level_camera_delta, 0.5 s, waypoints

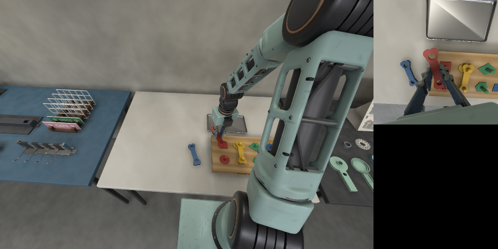R 161 635 432, 0 100 1, 97 0 25, 23. Base. Camera 750, 0 79 61, 100 0 0

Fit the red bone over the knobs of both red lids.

R534515442498536499495
